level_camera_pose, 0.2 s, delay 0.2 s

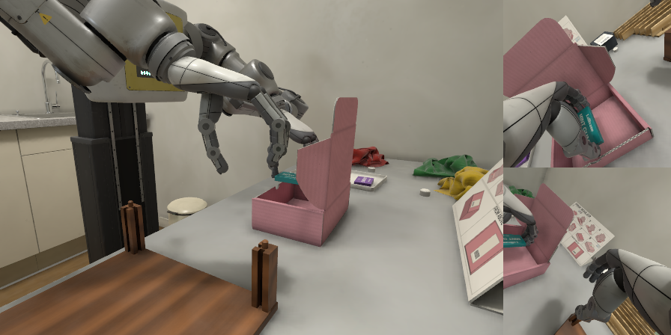R -6 84 393, 21 98 -3, 97 -21 -10, 55, tips 13 15 134, 25 87 135, 7 86 135, -12 88 132. L 93 171 617, 0 100 1, -86 0 51, 75, tips 11 -5 134, 25 -96 135, 7 -96 135, -11 -97 131. Base. Camera 1037, 0 24 97, 100 -1 0
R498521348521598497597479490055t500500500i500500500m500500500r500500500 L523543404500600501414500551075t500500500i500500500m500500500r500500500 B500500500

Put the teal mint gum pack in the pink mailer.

L521543395500600500414500551060t501485500i499507500m500504499r500502500
